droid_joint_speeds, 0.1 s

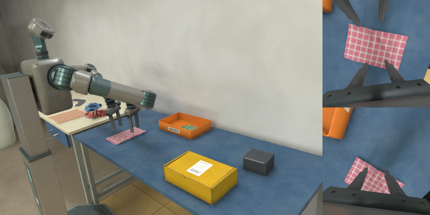R joints 63 29 -89 106 62 -79 -33, 533 -77 74, 5 9 -99, -93 -36 -8, 64. L joints 82 23 -119 116 61 -65 34, 477 68 73, 10 -3 -99, -93 -36 -8, 64. Torso joints 823. Base. Camera -361 -1502 751, 60 74 -31, 75 -66 -11

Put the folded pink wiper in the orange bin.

[-0.11, -0.13, 0.04, -0.07, -0.03, -0.13, 0.55, 0.50, 0.02, 0.02, -0.07, -0.25, 0.25, 0.28, -0.82, 0.48, 0.000, 0.000, 0.000, 0.00]
